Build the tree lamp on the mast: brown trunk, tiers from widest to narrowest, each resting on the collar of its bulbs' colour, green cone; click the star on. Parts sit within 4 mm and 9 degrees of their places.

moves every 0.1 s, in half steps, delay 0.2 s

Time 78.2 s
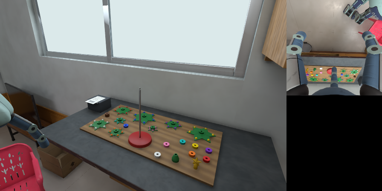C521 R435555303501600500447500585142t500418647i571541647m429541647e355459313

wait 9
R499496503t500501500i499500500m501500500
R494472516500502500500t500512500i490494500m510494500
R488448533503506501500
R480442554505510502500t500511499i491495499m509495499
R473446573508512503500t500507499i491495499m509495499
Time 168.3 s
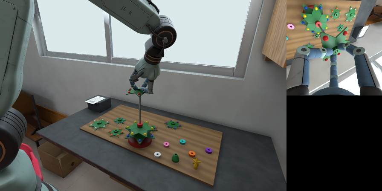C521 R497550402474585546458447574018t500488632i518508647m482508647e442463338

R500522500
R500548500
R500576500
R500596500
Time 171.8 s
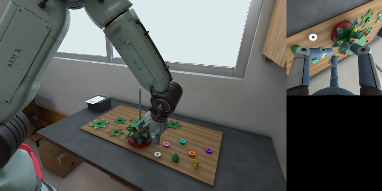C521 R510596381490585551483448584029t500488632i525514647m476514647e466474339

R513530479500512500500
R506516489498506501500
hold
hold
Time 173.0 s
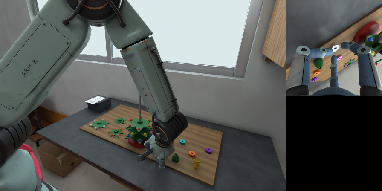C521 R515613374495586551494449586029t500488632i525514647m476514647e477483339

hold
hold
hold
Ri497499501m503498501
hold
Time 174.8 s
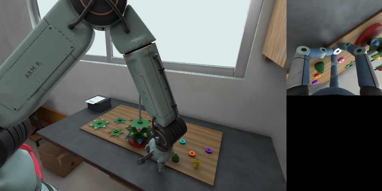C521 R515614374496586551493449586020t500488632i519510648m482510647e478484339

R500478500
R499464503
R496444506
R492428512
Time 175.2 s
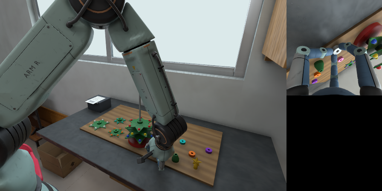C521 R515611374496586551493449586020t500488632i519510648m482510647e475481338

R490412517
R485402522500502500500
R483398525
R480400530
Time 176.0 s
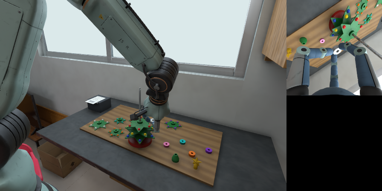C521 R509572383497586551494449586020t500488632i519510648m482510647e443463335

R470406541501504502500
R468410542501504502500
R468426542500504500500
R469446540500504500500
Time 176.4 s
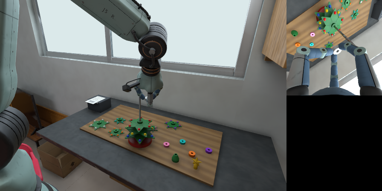C521 R503551392499586552497448586020t500488632i519510648m482510647e430460331

R475474533503504501500
R482496523503504501500
R490508513503502501500
R494508507503502501500
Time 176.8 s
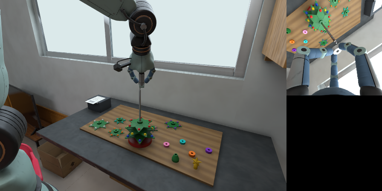C521 R497542400500585552500448585020t500488632i519510648m482510647e424459329

R497506503
hold
hold
hold
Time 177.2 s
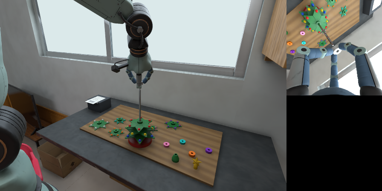C521 R496543401501585553501447585020t500488632i519510648m482510647e424459329

R502502499
R504506498500500504500
R504510498
R502512499
R500512500
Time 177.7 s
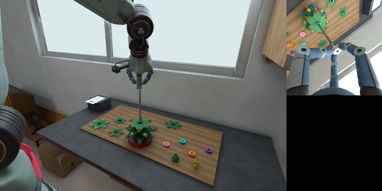C521 R496544401499585553502447585020t500488632i519510648m482510647e426459330

R500510500
R500510500
R500512500
R500512500
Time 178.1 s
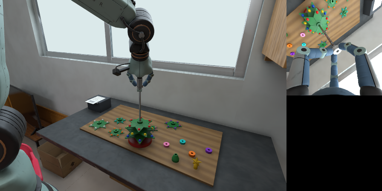C521 R496547401499585553502447585020t500488632i519510648m482510647e427459331

R500510500
R500510500
R500510500
R500508500501500502500
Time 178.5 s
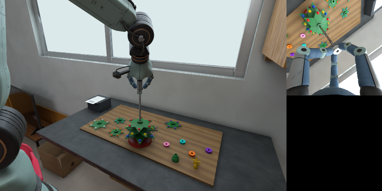C521 R496549401499585553502447585020t500488632i519510648m482510647e428459331

hold
R500502500
hold
hold
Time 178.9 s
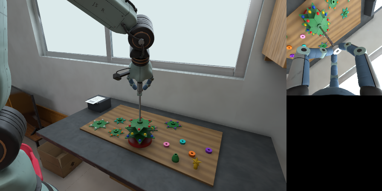C521 R496550401498585553503447585020t500488632i519510648m482510647e428459331

R500520500
R500544500
R500570500
R500588500
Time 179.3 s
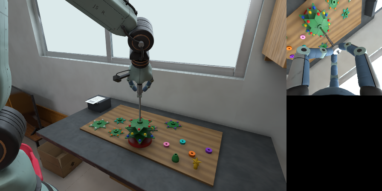C521 R496555401498585553502447585020t500488632i519510648m482510647e430460332

R498596501
R500594500
R499586498
R498572501
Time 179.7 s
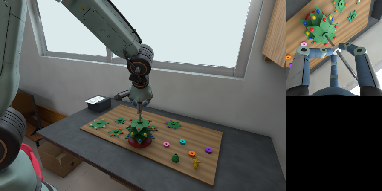C521 R496575401498585553503447585020t500488632i519510647m482510647e441463338

R498550501
R499530498
R499514498
hold
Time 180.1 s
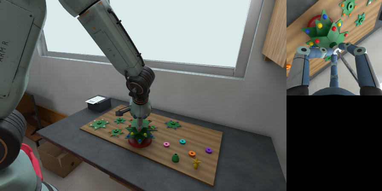C521 R496586401498585553502447585020t500488632i519510647m482510647e448466342

hold
hold
Ri503502499m497502499
hold
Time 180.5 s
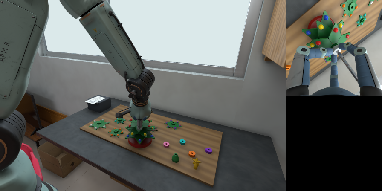C521 R496587401498585553503447585020t500488632i519510647m482510647e448467343

Ri503502499
Ri504503500m496502500
Rm495503501
Rm496502501
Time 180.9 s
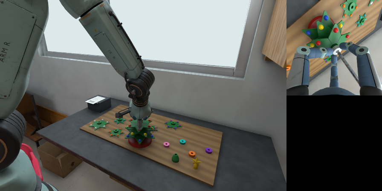C521 R496587401498585553503447585025t500488632i523512646m479512646e448467343

Rm498501500
hold
hold
R501488493
R503474486
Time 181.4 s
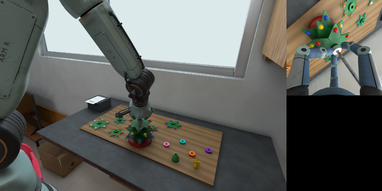C521 R496587401498585553503447585030t500488632i525514647m475514646e448467343

R500456476497506499500
R494440470497512499500
R477434477496518500500
R462440488494524501500
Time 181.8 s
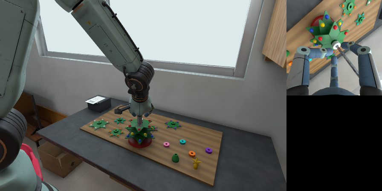C521 R496578396501585552506448585030t500488632i525514647m475514646e440463337

R448452505493528499500
R441464519491530500500
R440478528494526501500
R444492531496524502500
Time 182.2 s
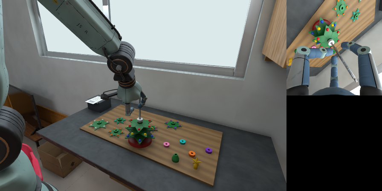C521 R486567397511588546523452585030t500488632i525514647m475514646e423458328

R447500534496522502500
R450504535498518501500
R453510533498516501500
R457514532498514501500
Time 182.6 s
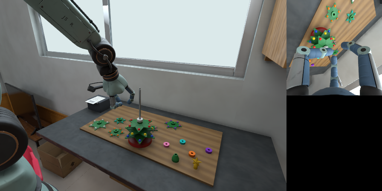C521 R474567404518589542536454581030t500488632i525514647m475514646e420458324

R460516533498514501500
R462518532501512502500
R462522532501510502500
R460524533500510500500
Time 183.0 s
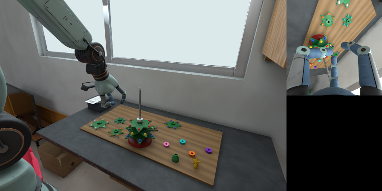C521 R466570411522589539544455578030t500488632i525514647m475514646e422458326

R461526536502510499500
R461528536502510499500
R459534537502510499500
R459538537502508499500
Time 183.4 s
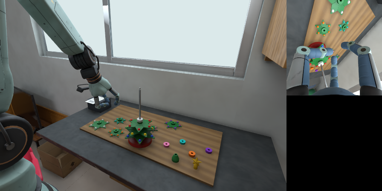C521 R457576418525589538549455575030t500488632i525514647m475514646e425459334

R458542538502508499500
R456548539504508498500
R451556543506508498500
R451560543506506498500
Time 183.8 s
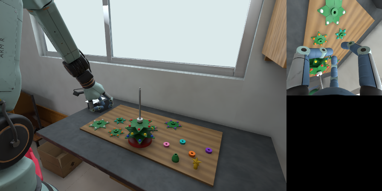C521 R449584425528589537553454572030t500488632i525514647m475514646e427462344

R451562539505504496500
R456560534505504496500
R468546527506504498500
R478534518
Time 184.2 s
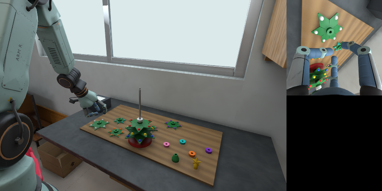C521 R437598435532587538554450568030t500488632i525514647m475514646e423470366

R489518509
hold
hold
hold
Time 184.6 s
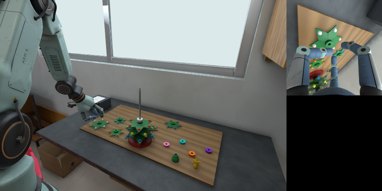C521 R434603438533586539555449566030t500488632i525514647m475514646e422474371

R499502494
R500508489
R502516488
R501524493
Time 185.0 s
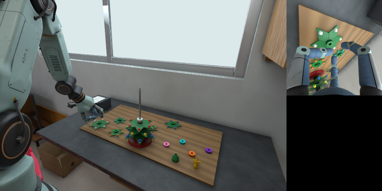C521 R434604436533586539555449566030t500488632i525514647m475514646e422474371

R500530496
R499532498
R500528500502500499500
R500520500
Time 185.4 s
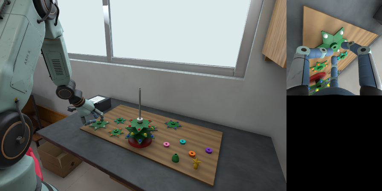C521 R434610435533586539555449566030t500488632i525514647m475514646e422477376

R500510500
hold
R500500500
hold
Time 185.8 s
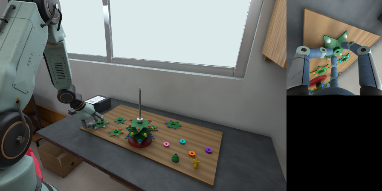C521 R435613435533586540554448566030t500488632i525514647m475514646e422479378

hold
hold
R502502499
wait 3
Ri497499501m503499501
hold
hold
Ri496498500m503498500
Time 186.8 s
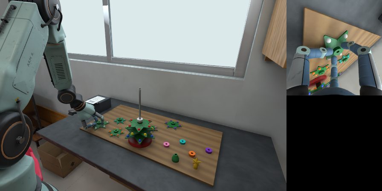C521 R435613435533586540554448566029t500488632i524514647m476514647e422479378

Ri496498499m503498500
Ri496497499m504498500
Ri496497499m504498500
Ri496497499m504498499
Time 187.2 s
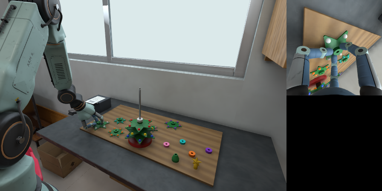C521 R435613435533585540554448566022t500488632i520512647m480512647e422479378

Rm505497499
Ri497497499m506497498
Ri497497499
hold
Ri496497499m506497497
hold
R499504498
hold
Ri498498499m502500499
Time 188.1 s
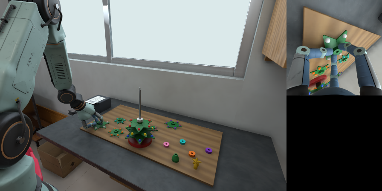C521 R435613435533585540555448566019t500488632i518510647m482510647e422479378

R500500500m504499499
R500492500m505499499
R500478500
R502464499m506500498
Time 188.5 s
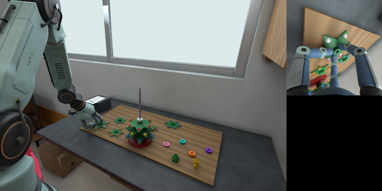C521 R435612435533585540555448566019t500488632i519509647m482510647e422478377

R507446497m506500498
R513430494498498501500
R520416491498494501500
R527412486498494501500
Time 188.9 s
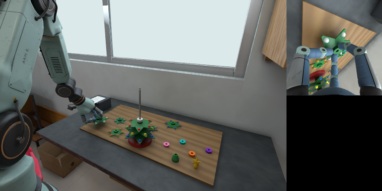C521 R436601435533586540554448566019t500488632i520509647m484510647e423471367

R532416484498492501500
R534424483498492501500
R536430482498490501500
R536436482497490499500
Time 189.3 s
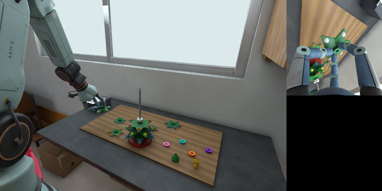C521 R443582431529586541551449570019t500488632i520509647m484510647e425463348

R538440481497490499500
R538444481498490501500
R540446481498490501500
R539452479498488501500
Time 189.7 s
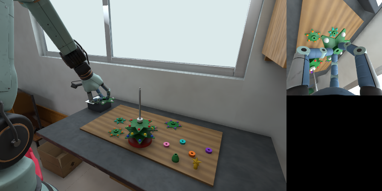C521 R451569427526587543545450574019t500488632i520509647m484510647e425459334

R541454478500488500500
R542454477500488500500
R543454475499486498500
R545458474499486498500
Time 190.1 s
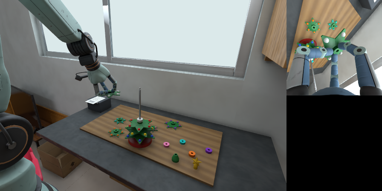C521 R458560423523587545540450577019t500488632i520509647m484510647e423458327

R551458471500484500500
R554458470500482500500
R557462466500482500500
R561466465500480500500
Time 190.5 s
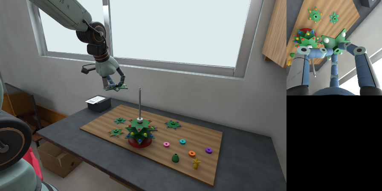C521 R470549416517587547530450581019t500488632i520509647m484510647e418458320

R567470462502476499500
R570478461504474498500
R572490460504474498500
R565502463502476499500
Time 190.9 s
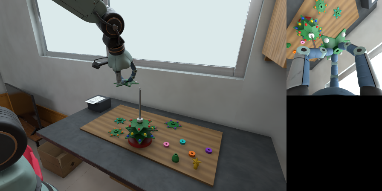C521 R484542408509586551516448584019t500488632i520509647m484510647e417458323

R549508472502480499500
R535510480501486497500
R518508490501492497500
hold
